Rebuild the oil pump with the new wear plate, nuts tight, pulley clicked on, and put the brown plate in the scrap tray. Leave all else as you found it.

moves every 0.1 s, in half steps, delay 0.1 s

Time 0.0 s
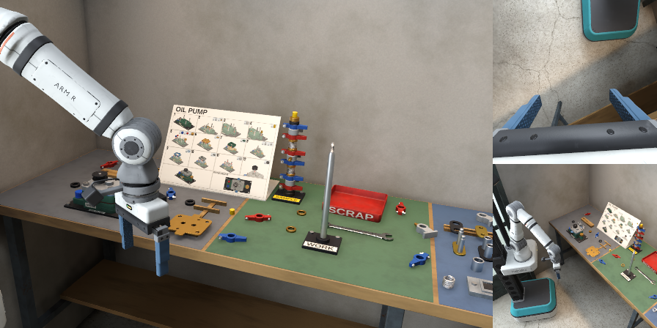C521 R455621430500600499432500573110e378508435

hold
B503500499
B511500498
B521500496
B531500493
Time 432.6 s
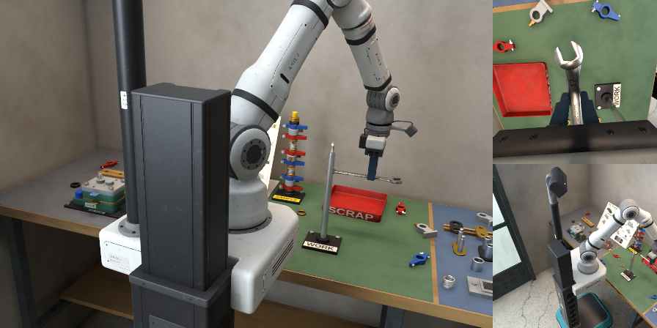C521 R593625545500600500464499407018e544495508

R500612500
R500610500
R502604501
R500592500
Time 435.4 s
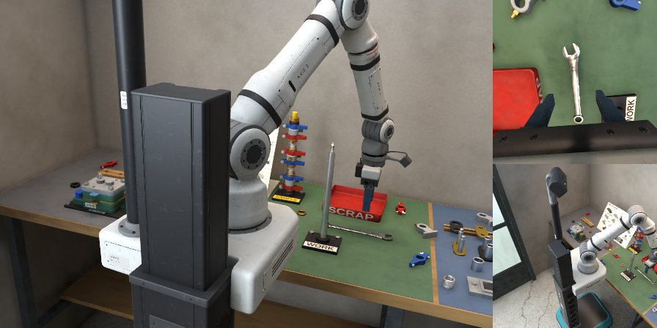C521 R593641545500600500464500407066e552504513

R496386502
R488388506
R476392513
R457404523
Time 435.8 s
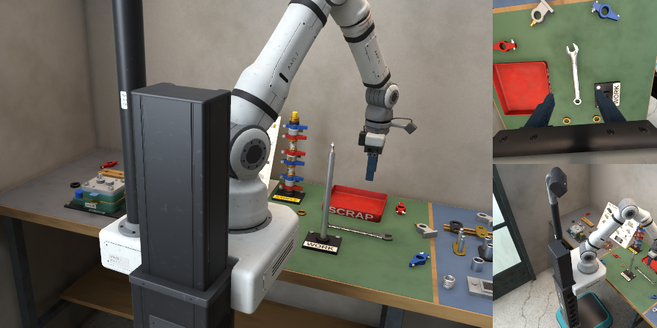C521 R592617545500600500464500407066e540492505

R436420536
R419442543
R408464551
R403484552
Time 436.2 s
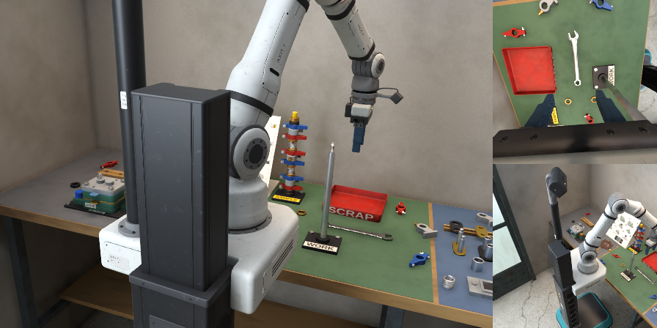C521 R580600552500600500464500407066e527484500

R400498552
R398506548
R395514542
R393520535
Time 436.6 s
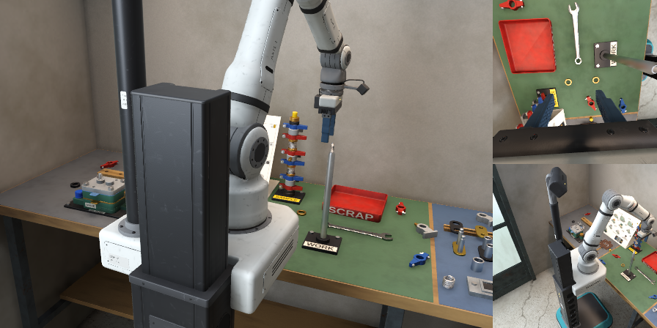C521 R560599562501600499464500407066e517482502

R393526528
R394532519
R394538512502498501500
R394544504
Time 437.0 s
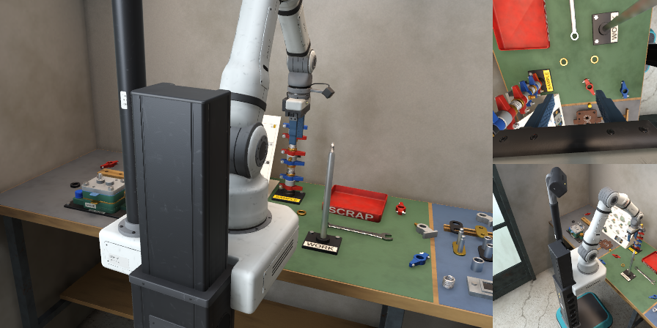C521 R538604569501600500464500407066e510482505

R396548498
R399550495
R399550495
R399548495
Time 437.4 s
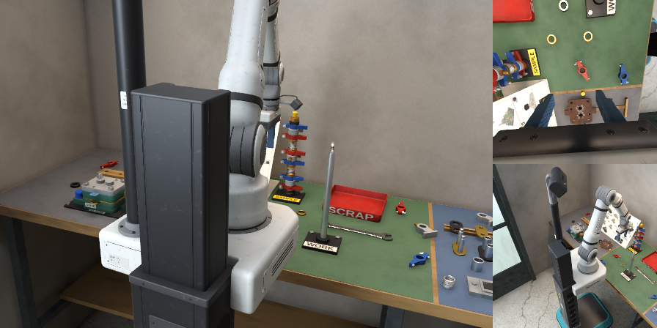C521 R516613569501600500465500407066e504483509

R397550494499500502500
R397550494
R399550495
R399548495
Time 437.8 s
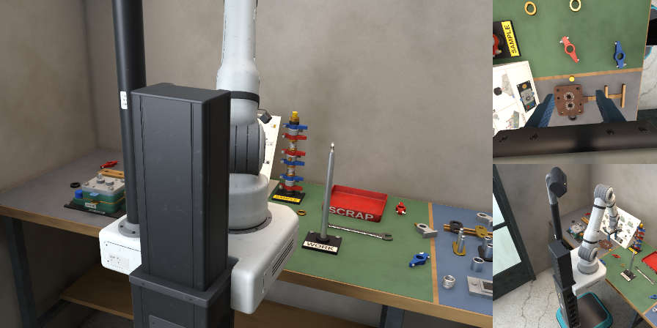C521 R495624568501600500465500406066e495486517

R399548495
R396550495
R396550495
R396550495
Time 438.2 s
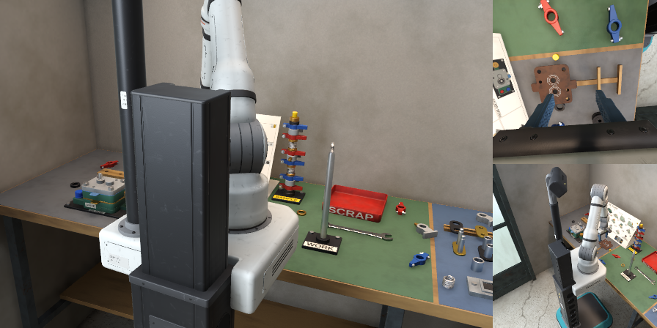C521 R474634567501600500465500406066e483492525

R399548495
R399550495
R397550497
R403546496
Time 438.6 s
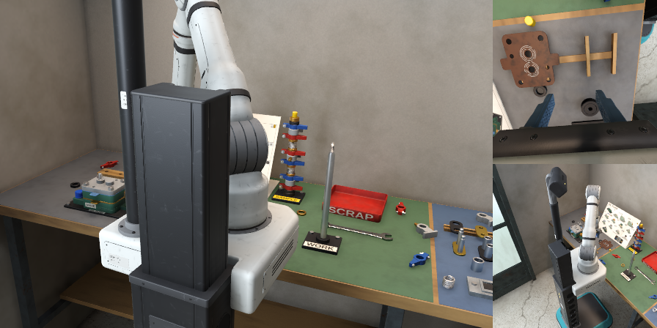C521 R453644565501600500465500406066e468500531

R416540495
R439536496
R462538498
R481532499
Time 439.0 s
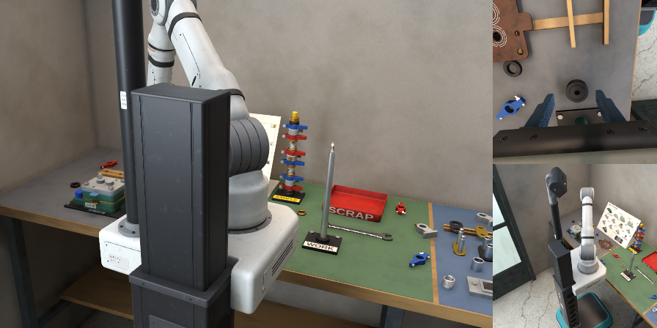C521 R435653565500600500465500406066e455508533

R493518500
R499504502
hold
hold
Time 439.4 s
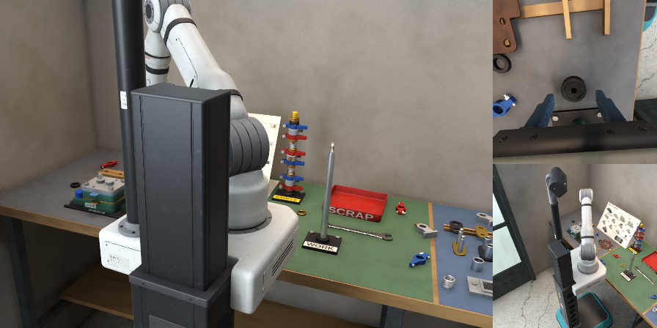C521 R433657564500600500465500406066e452512535

R502514501
R502528501
R500538503
R500536503
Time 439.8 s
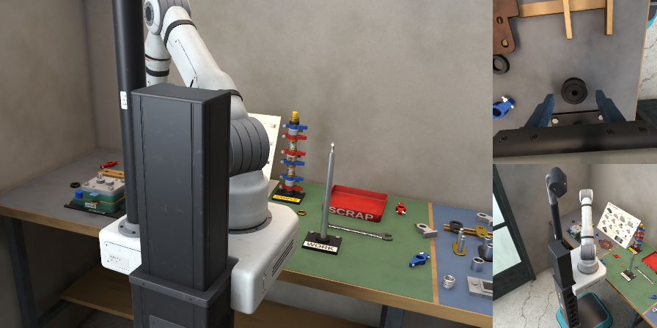C521 R433660565500600500465500406066e452514536

R502532501
R502526501
hold
R500504500
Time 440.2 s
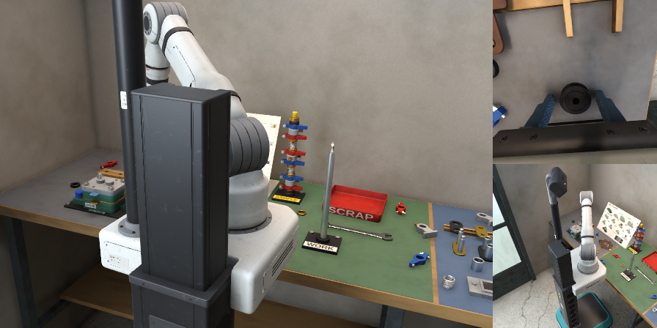C521 R433667565500600500465500406066e450519540

hold
hold
R500500500500500500460
R500500500500500500460
R500500500500500500460
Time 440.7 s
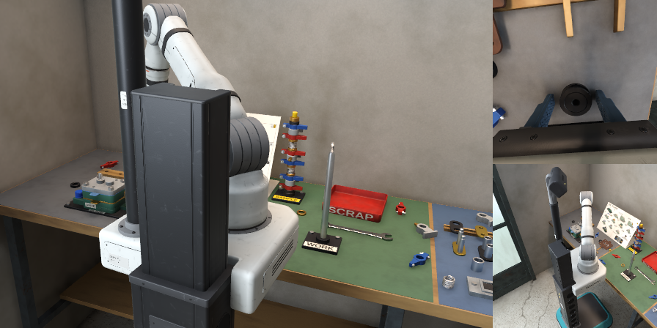C521 R433668565500600500465500406066e449520540

R500500500500500500460
R500500500500500500460
R500500500500500500490
R500498500500500500490
R500482500500498500490
